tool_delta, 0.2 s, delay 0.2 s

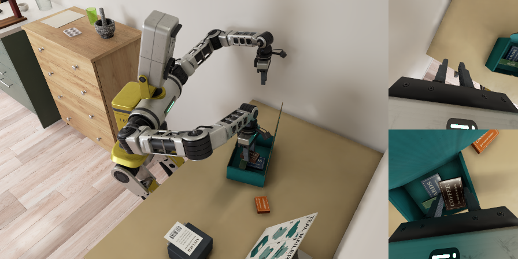R 202 957 884, 10 99 -11, -52 -4 -85, 47. L 314 857 1277, 10 99 -4, -33 0 -94, 26. Base. Camera 1082, -2 68 74, 100 3 0

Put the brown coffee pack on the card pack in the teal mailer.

R511429513508503478498 L500500500500500500500 B500500500
